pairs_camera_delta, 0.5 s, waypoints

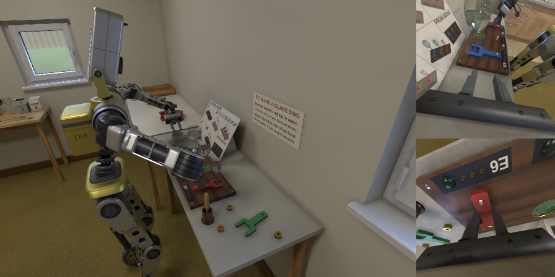R -27 221 1084, 41 74 53, -30 -43 85, 29. L -205 -61 1478, 36 80 -49, -92 22 -32, 35. Base. Camera 746, -5 -89 -46

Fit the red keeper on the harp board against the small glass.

R: position x=+0 y=+8 z=+4 rotation rx=-0.2 ry=-0.5 rz=+0.0 grip=-11 | L: position x=+0 y=+0 z=+0 rotation rx=-0.1 ry=-0.7 rz=-0.1 | base forward=+0 left=+0 turn_left=+0.0
